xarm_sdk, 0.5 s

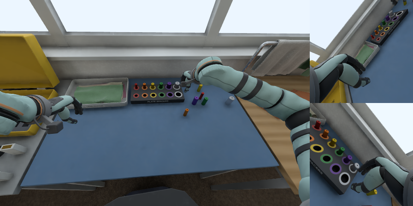R 594 -225 92, 6 0 -100, 100 0 6, 36, tips 13 15 105, 18 64 105, 4 64 105. L 441 207 148, 0 0 -100, -98 18 0, 20, tips 13 -23 105, 18 -55 105, 3 -56 105. Base. Head -8 38. Camera 209 -12 491, 60 -11 -79, -14 -99 4
right.set_servo_cartesian([594.4, -225.2, 92.3, 176.8, -0.1, 89.9])
right.set_gripper_position(382)
right.move_thumb(12.8, 15.1, 104.7)
right.move_index(17.6, 63.8, 105.3)
right.move_middle(3.6, 64.1, 105.2)
left.set_servo_cartesian([440.9, 206.6, 147.9, -180.0, -0.2, -100.1])
left.set_gripper_position(213)
left.move_thumb(12.9, -22.9, 104.5)
left.move_index(17.7, -55.4, 105.1)
left.move_middle(3.4, -55.8, 105.1)
base.move(0.0, 0.0, 0.0)
head.move(-8.1, 38.0)

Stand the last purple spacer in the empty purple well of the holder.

right.set_servo_cartesian([552.2, -286.0, 72.1, 177.2, 0.0, 89.9])
right.set_gripper_position(384)
right.move_thumb(12.9, 14.9, 104.7)
right.move_index(17.3, 64.0, 105.2)
right.move_middle(3.6, 64.1, 105.1)
left.set_servo_cartesian([440.7, 206.3, 148.1, -180.0, -0.1, -100.1])
left.set_gripper_position(215)
left.move_thumb(12.7, -22.4, 104.2)
left.move_middle(3.5, -55.6, 105.4)
base.move(-0.1, 0.1, 0.0)
head.move(-8.2, 38.0)
